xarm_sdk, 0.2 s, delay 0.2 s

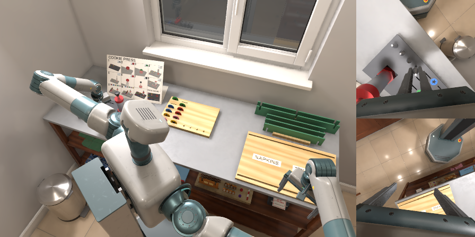R 469 -392 333, 0 0 -100, 0 100 0, 128. L 136 739 76, 0 0 -100, -100 6 0, 19. Base. Camera -101 -451 1330, 36 53 -77, 80 -60 -4
right.set_servo_cartesian([469.4, -392.4, 333.5, 180.0, -0.1, -180.0])
right.set_gripper_position(850)
left.set_servo_cartesian([135.7, 738.6, 75.9, 180.0, 0.1, -93.2])
left.set_gripper_position(126)
base.move(0.0, 0.0, 0.0)

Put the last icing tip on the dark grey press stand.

right.set_servo_cartesian([469.5, -392.4, 333.4, 180.0, -0.1, -180.0])
left.set_servo_cartesian([134.7, 739.2, 70.3, 179.8, 0.3, -93.1])
left.set_gripper_position(2)
base.move(-0.1, 0.2, 0.0)
